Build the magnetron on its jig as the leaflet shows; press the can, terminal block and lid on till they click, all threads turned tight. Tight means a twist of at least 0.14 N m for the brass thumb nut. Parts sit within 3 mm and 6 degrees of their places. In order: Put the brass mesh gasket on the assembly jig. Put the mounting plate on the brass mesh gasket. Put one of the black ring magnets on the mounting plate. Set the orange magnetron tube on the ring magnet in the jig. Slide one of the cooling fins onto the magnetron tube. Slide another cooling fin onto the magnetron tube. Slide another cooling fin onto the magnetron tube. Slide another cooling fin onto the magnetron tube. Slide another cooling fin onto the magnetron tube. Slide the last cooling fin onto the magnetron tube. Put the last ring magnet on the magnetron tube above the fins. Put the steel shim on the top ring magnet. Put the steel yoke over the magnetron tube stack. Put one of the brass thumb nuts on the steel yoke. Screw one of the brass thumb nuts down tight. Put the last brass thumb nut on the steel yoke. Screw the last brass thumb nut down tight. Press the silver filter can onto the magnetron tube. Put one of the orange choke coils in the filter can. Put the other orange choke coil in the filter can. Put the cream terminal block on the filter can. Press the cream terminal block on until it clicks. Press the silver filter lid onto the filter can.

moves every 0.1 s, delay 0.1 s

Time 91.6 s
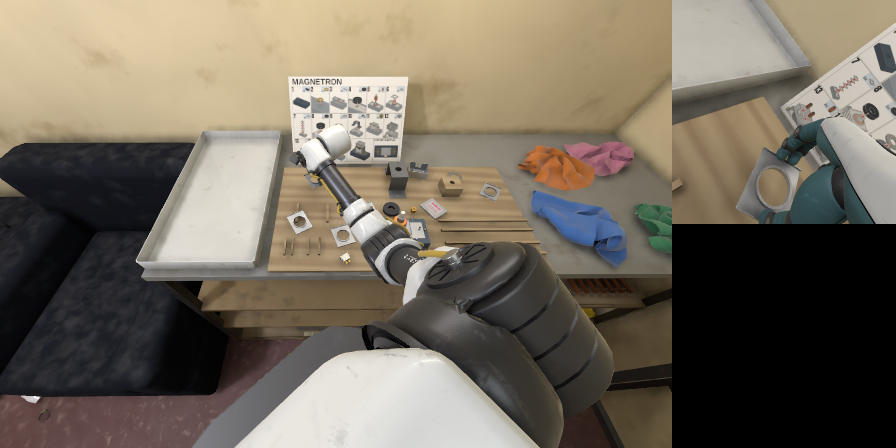C553 R487646415499600502454498589054t514513625i523581626m507583625r490542556l478542551e532614321 E459553

B459477500
B457476500
B458476499
B459477499
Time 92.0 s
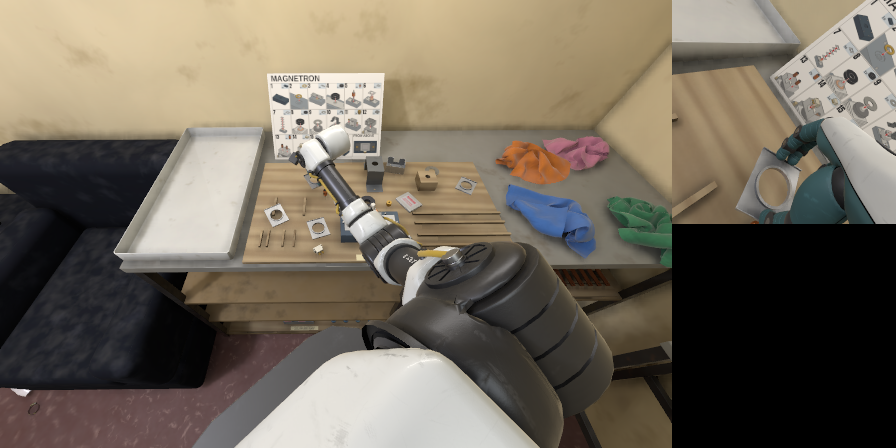C553 R486646415499600502454498589054t514513625i523581626m507583625r490542556l478542551e530613321 E459553

B462479500
B466482500
B473485500
B480489500
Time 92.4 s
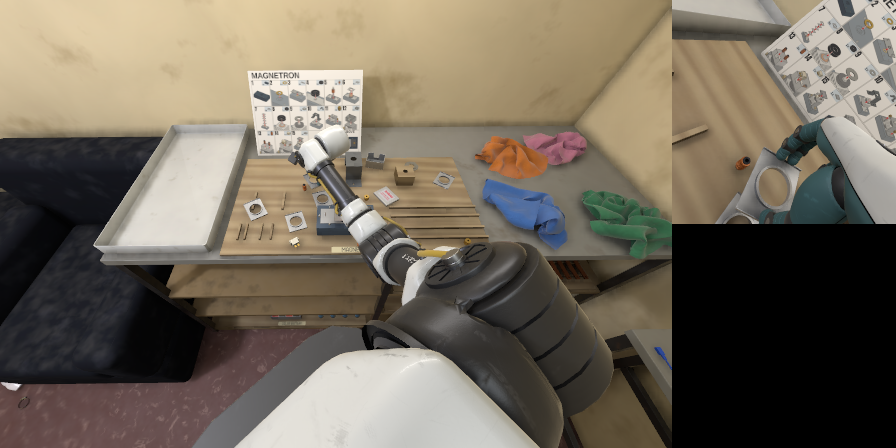C553 R485646415499600502454498589054t514513625i523581626m507583625r490542556l478542551e528613322 E459553

B488493500
hold
hold
hold
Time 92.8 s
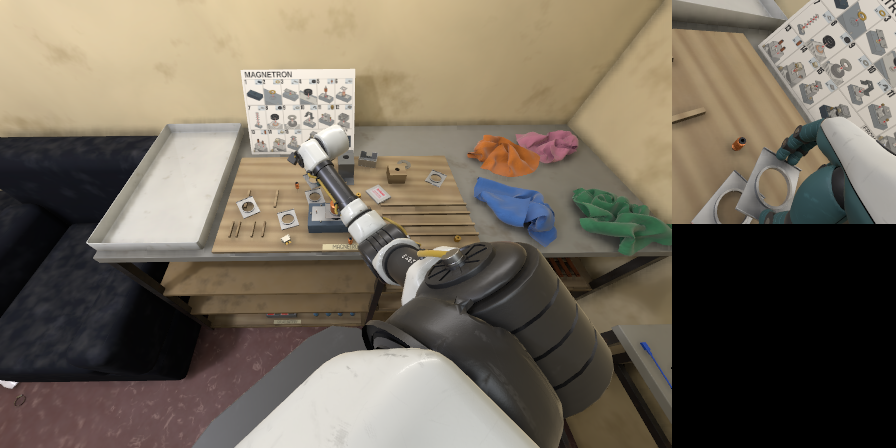C553 R485646415499600502454498589054t514513625i523581626m507583625r490542556l478542551e529613321 E459553

hold
hold
hold
hold
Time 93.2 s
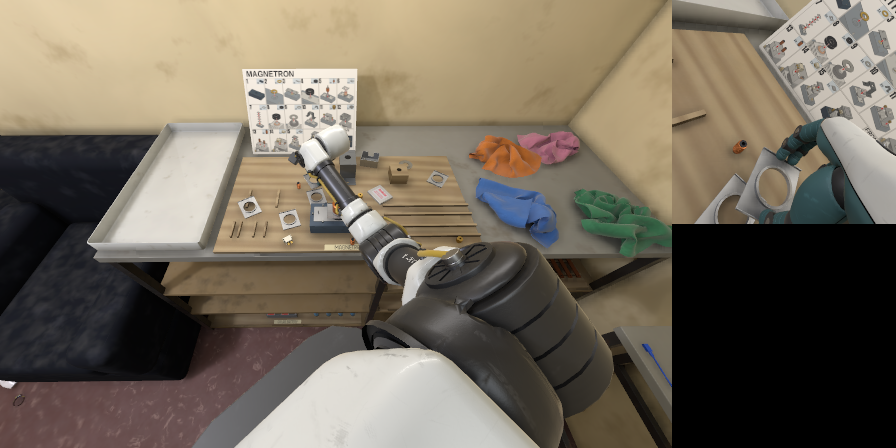C553 R486646415499600502454498589054t514513625i523581626m507583625r490542556l478542551e530613321 E459553

hold
hold
R500486498
R502475496500498500500
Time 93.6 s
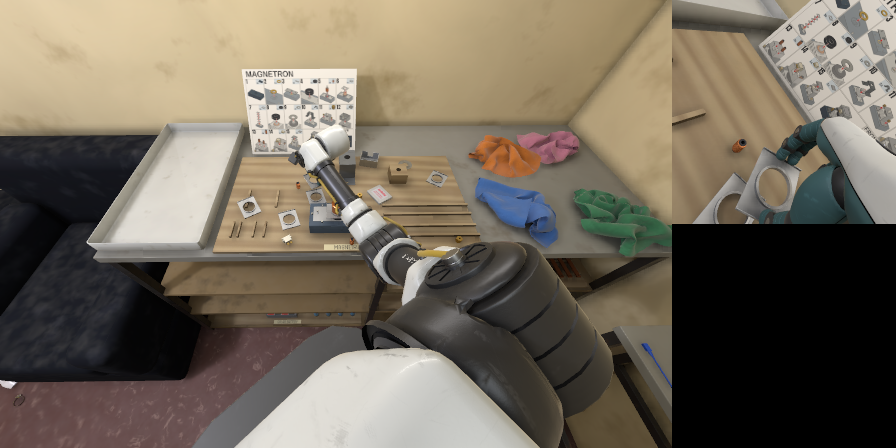C553 R486645415500600502454498589054t514513625i523581626m507583625r490542556l478542551e530613321 E459553

R506470490500492500500
R510475483500485500500
R512481478500481500500
R512484477500479500500
